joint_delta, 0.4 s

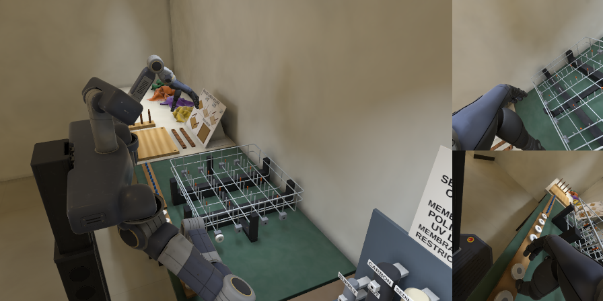R joints 51 67 -120 130 59 -48 -10, 215 -24 62, 0 0 -100, -9 100 0, 46, tips 15 16 124, 24 78 125, 6 77 125, -10 40 66, -21 39 59. L joints 83 97 -38 83 90 -106 3, 400 460 446, 0 0 -100, -100 0 0, 96, tips 15 12 123, 21 -106 124, 4 -106 125, -13 -107 122, -28 -104 102. Torso joints 574. Base. Camera 29 -911 986, 34 81 -48, 92 -39 0

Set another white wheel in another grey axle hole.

R504496487490496512486501t500500500m500500500r500500500l501500500
